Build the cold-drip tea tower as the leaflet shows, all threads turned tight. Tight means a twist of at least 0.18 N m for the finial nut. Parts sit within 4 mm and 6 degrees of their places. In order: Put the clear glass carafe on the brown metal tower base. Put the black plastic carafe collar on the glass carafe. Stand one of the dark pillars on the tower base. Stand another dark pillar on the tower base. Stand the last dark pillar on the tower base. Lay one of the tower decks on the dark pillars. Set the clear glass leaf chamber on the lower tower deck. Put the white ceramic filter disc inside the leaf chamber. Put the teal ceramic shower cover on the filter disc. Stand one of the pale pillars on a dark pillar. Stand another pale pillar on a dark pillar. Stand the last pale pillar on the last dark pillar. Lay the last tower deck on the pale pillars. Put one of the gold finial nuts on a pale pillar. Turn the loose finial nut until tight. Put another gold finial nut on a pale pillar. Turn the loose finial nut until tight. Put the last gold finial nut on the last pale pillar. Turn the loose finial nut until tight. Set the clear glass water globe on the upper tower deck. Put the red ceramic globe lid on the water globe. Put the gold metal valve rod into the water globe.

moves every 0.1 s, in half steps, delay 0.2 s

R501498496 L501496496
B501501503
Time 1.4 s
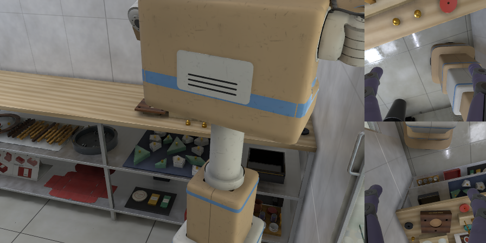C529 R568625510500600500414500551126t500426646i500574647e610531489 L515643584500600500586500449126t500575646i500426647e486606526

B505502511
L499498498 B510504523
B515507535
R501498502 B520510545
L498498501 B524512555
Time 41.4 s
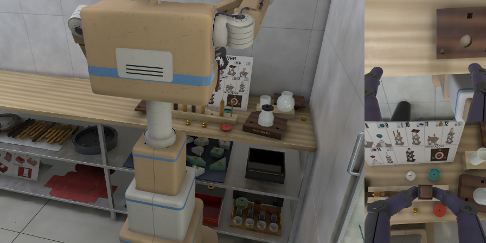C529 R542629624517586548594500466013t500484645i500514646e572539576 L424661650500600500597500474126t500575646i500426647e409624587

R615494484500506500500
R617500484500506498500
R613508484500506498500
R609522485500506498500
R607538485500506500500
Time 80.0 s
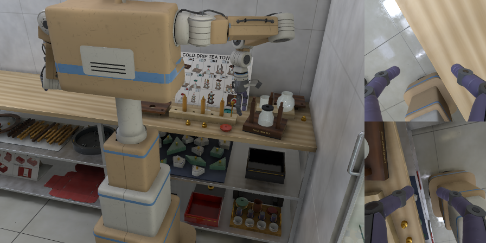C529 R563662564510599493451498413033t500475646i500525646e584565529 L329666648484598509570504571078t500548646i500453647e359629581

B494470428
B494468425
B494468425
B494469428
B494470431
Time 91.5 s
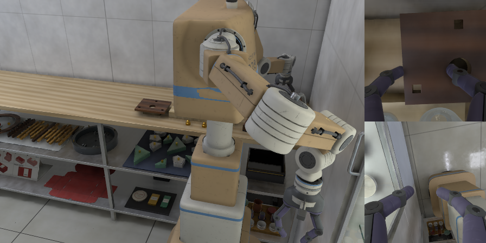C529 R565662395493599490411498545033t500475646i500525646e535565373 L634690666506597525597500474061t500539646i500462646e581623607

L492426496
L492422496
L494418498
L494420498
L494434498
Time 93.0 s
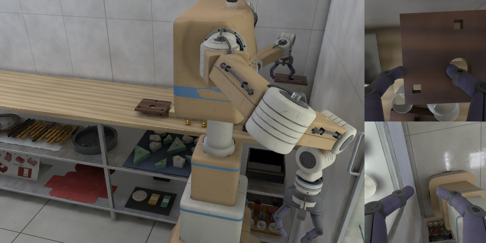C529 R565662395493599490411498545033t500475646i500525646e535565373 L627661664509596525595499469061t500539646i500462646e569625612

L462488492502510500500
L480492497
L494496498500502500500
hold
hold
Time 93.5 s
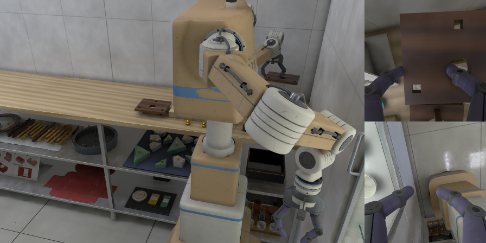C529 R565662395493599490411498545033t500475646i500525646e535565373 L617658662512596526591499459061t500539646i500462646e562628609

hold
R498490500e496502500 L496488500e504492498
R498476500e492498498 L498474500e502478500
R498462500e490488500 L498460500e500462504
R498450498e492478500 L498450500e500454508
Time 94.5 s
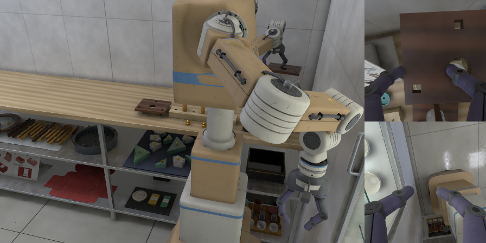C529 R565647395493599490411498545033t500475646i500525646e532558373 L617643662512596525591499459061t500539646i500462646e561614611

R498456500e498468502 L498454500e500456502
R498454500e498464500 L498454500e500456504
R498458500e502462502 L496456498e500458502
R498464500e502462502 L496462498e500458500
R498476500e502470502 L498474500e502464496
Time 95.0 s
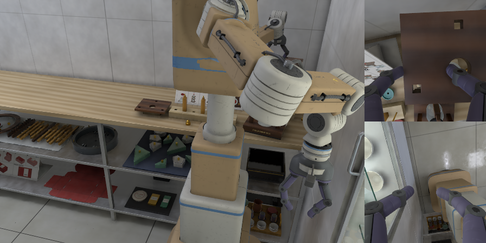C529 R565636395493599490411498545033t500475646i500525646e531549373 L617632662512596525591499459061t500539646i500462646e561602612

R498488500
hold
hold
hold
hold
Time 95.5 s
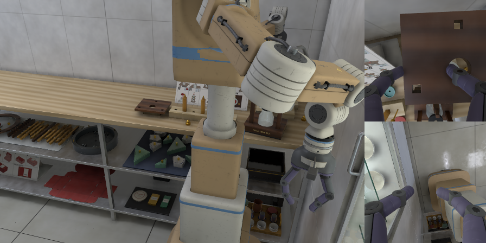C529 R565633395493599490411498545033t500475646i500525646e531545373 L617630662512596525591499459061t500539646i500462646e561598611

B498500502
B489499513
B476498531
B462497548
B453496558
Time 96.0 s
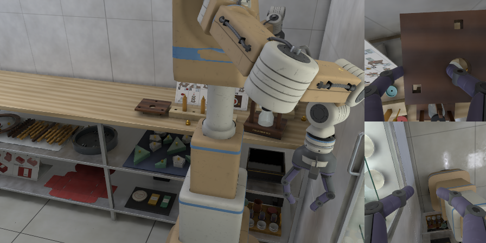C529 R567634397493599490409498541033t500475646i500525646e532545374 L607630666510596526593500463061t500539646i500462646e552598613

B449495563
B453495560
B464497546
L511496494 B477499529
hold
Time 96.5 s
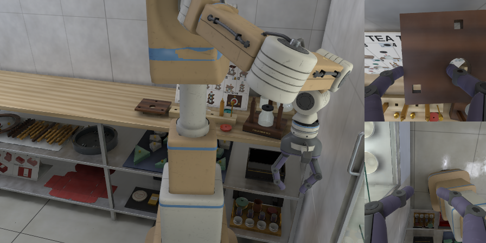C529 R564633410496599489402499522033t500475646i500525646e537545381 L549629681506596527598499482061t500539646i500462646e509598619

hold
hold
hold
hold
hold
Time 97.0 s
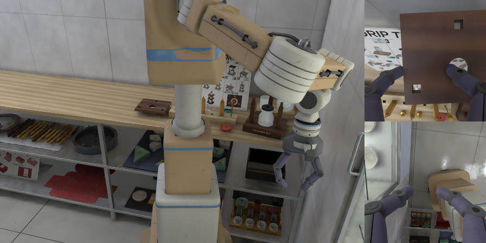C529 R566633411496599489402498520033t500475646i500525646e538545382 L546630682505596528599500484061t500539646i500462646e504598619

hold
hold
L525496487500502500500
R498498500 L551496474500504498500
L573496465500506498500
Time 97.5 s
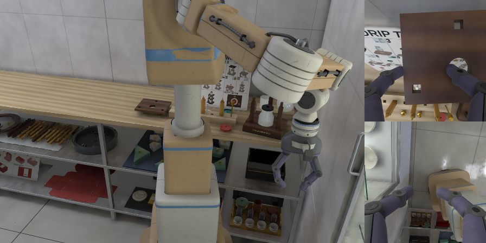C529 R565633411496599489402498520033t500475646i500525646e538545381 L547630681505596527599499484061t500539646i500462646e505598619

L589496458502508498500
L594496455502508498500
L593496449500508498500
L585496441500508498500
L577496431501510496500
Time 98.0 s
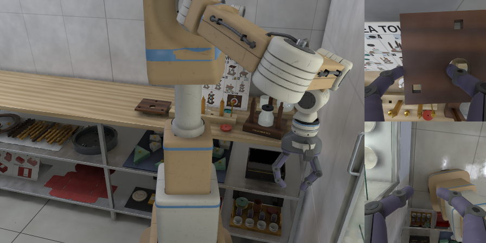C529 R565633411496599489402498520033t500475646i500525646e537545381 L570630670506596528597500478061t500539646i500462646e514596621

L564496416501510496500
L549496406499510496500
L532496401498510498500
L517496393500508498500
L508496391500508498500
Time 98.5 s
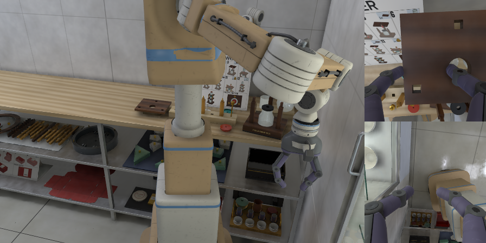C529 R565633411496599489402498520033t500475646i500525646e537545381 L586630649510595529595500469061t500539646i500462646e519595620

L501496392498508498500
L499498391498508498500
L499500393498508498500
L499518402498510500500
L498538416498510500500
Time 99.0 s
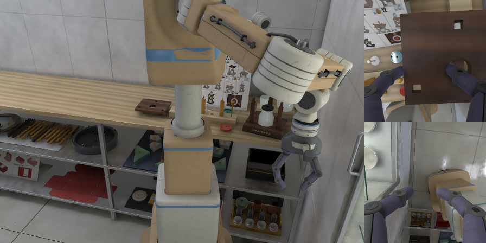C529 R565633411496599489402498520033t500475646i500525646e537545381 L587630620513595530593499463061t500539646i500462646e519595620

L498564444498510498500
L498584473500508498500
L495584493500506498500
L496574499498504498500
L498558502
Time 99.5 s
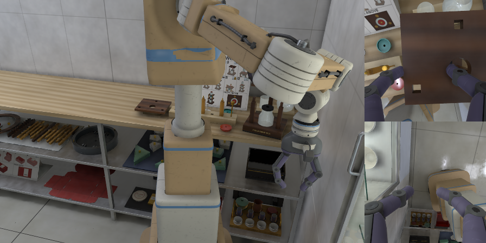C529 R565633411496599489402498520033t500475646i500525646e537545381 L587647608515594530590500456061t500539646i500462646e517599613

L497542503
L498520502
hold
hold
hold
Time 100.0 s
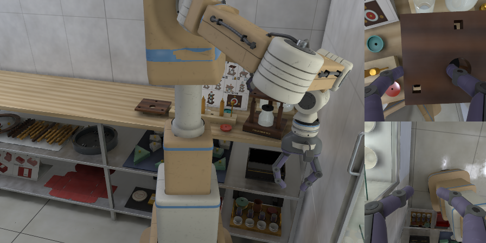C529 R565633411496599489402498520033t500475646i500525646e537545381 L587657607516594529589499455061t500539646i500462646e514601608

hold
hold
L497498503
hold
hold
L498496502
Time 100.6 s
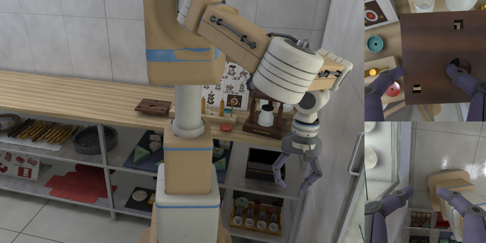C529 R565633411496599489402498520033t500475646i500525646e537545381 L587657608516594529589499455061t500539646i500462646e514601608

hold
hold
L498500502500502500500
L498504502
L498508502
L498508502
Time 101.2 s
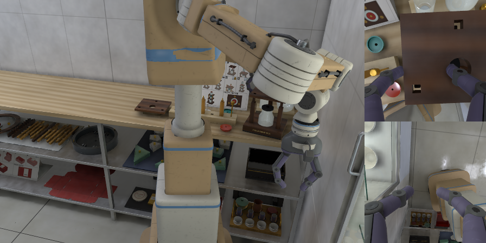C529 R565633411496599489402498520033t500475646i500525646e537545381 L587658608516594529589499454061t500539646i500462646e514602608

L498508502
L498508502
L498510502
L498510502
L498508500
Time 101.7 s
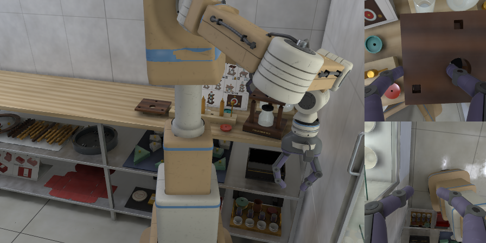C529 R565633411496599489402498520033t500475646i500525646e537545381 L587661608516595529589499454061t500539646i500462646e513602606

L498508500
L498508502
L498508502
L498508502
L498510502
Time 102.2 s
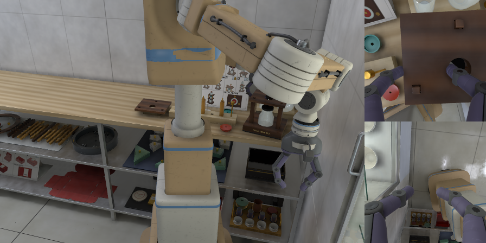C529 R565633411496599489402498520033t500475646i500525646e537545381 L587664608516595529589499454061t500539646i500462646e513603604

L498510502
hold
L498496502
hold
hold
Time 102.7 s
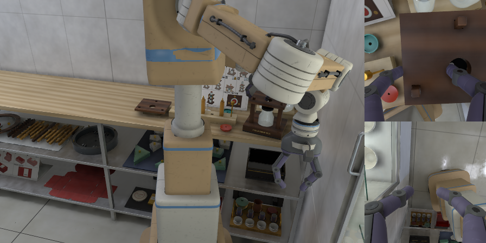C529 R565633410496599489402498520033t500475646i500525646e537545381 L587665608516594529589499454061t500539646i500462646e513603603

hold
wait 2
L498498502t500482496i500527494
L498498502502500500500t500499500i500501500
Lt500502500i500498500
Lt500504500i500496500
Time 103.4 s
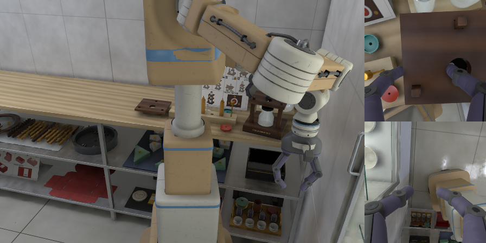C529 R565633410496599489402498520033t500475646i500525646e537545381 L587665608516594529589499454062t500540646i500461646e513603604

Lt500509500i500492500
Lt500509500i500491500
Lt500505500i500494500
Li500498500
hold
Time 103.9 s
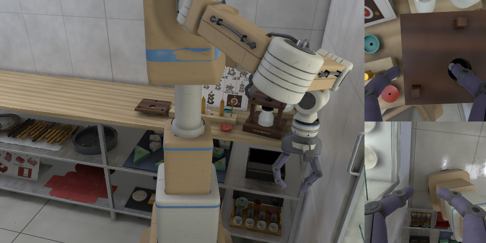C529 R565633411496599489402498520033t500475646i500525646e537545381 L587665608516594530589500454081t500549646i500452646e513603604

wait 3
L496486499
L493466492
L490448488
L489438485
L496438501498504500500
L509448526498508502500
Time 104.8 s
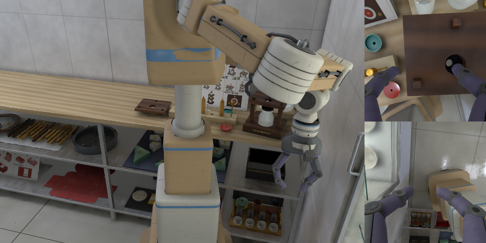C529 R565633410496599489402498520033t500475646i500525646e537545381 L586658606516594530589499454081t500549646i500452646e514601610

L525458555497514503500
L537464576497518503500
L540466589497520503500
L543464595497522503500
L541466593497520503500
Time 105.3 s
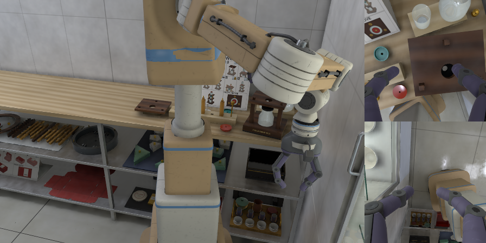C529 R565633411496599489402498520033t500475646i500525646e537545381 L592646617517595525583500445081t500549646i500452646e517601608

L538468586497520503500
L531472572500518502500
L523476552500512500500
L512484531500506500500
L503492513
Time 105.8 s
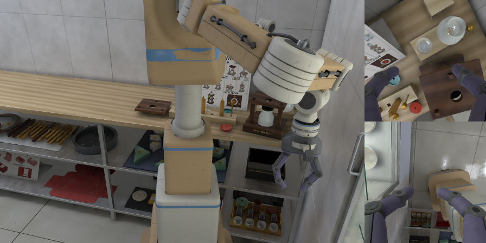C529 R565633411496599489402498520033t500475646i500525646e537545381 L602639638518596519572500431081t500549646i500452646e530598606

L499496504
hold
hold
R498500502 L498502502
R498512502e503514503 L498512502e504512501
R498526502e504530501 L498528502e505528503
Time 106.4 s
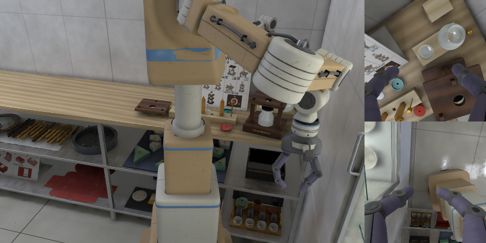C529 R565633411496599489402498520033t500475646i500525646e537545381 L603637641518596519571500430081t500549646i500452646e531597606

R498540502e502544500 L498542500e505540503
R498550500e502550502 L498550500e504542499
R498550500e503548503 L498548502e504542499
R498544502e503546503 L498544502e504542499
R498540502e502544500 L498542502e506542501
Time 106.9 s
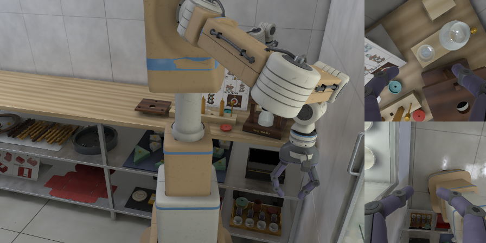C529 R565643411496599489402498520033t500475646i500525646e537555382 L603648641518597519571500430081t500549646i500452646e532607606

R498540502e502544500 L498540500e506540501
R498540502e502544500 L498540500e506540501
R498540502e503544503 L498540502e506540501
R498540502e504544501 L498540502e506540501
R498536500e502542500 L498536502e505540503
